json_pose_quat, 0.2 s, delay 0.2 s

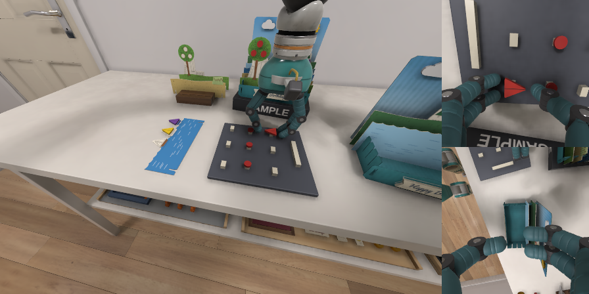R 440 -216 275, 0 0 -100, 98 -20 0, 19, tips 0 -19 129, 12 17 130, -12 17 131. L 488 -45 27, 0 -1 -100, 1 100 -1, 37, tips 0 28 146, 12 -26 147, -12 -26 146. Base. Head 11 43. Camera 189 16 229, 72 14 -68, 19 -98 0
{"right": {"position": [0.440, -0.216, 0.275], "rotation": [0.001, 0.776, 0.631, -0.003], "gripper": 0.019, "thumb": [0.000, -0.019, 0.129], "index": [0.012, 0.017, 0.130], "middle": [-0.012, 0.017, 0.131]}, "left": {"position": [0.488, -0.045, 0.027], "rotation": [0.002, -0.005, -1.000, 0.007], "gripper": 0.037, "thumb": [0.000, 0.028, 0.146], "index": [0.012, -0.026, 0.147], "middle": [-0.012, -0.026, 0.146]}, "base": [0.000, 0.000, 0.000], "head": [0.193, 0.748]}

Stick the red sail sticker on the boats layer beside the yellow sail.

{"right": {"gripper": 0.018, "middle": [-0.012, 0.018, 0.131]}, "left": {"rotation": [0.001, -0.004, -1.000, 0.008], "gripper": 0.027, "thumb": [0.000, 0.023, 0.146], "index": [0.012, -0.021, 0.147], "middle": [-0.012, -0.022, 0.146]}}
